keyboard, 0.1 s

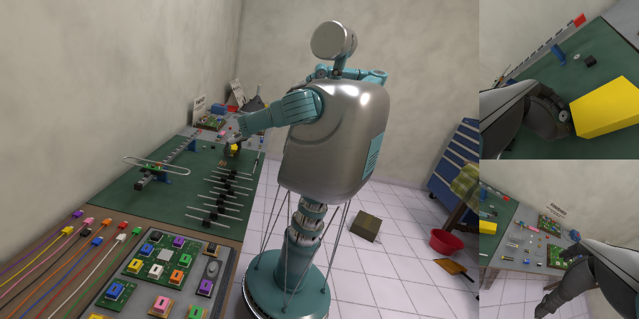R 371 291 1471, 0 100 0, -75 0 66, 96, tips 15 -12 123, 21 106 124, 4 106 125. L 36 579 1240, 0 100 0, 95 0 32, 31, tips 15 -23 124, 24 -70 125, 6 -70 125. Base. Camera 1376, 6 44 90, 99 -14 0

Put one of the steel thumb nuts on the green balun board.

L> x2 thumb 0 -1 0 middle 0 2 0
